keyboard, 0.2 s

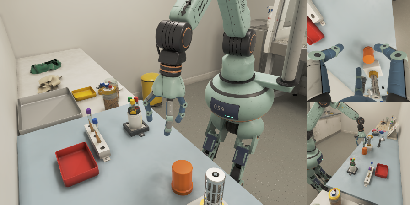R 14 378 584, -12 99 -8, 89 8 -44, 84, tips 0 -50 147, 43 25 147, -44 25 147. Base. Camera 554, -2 47 88, 100 5 0

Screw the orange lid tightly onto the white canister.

> d11 f1 s26 i3 q14 l1
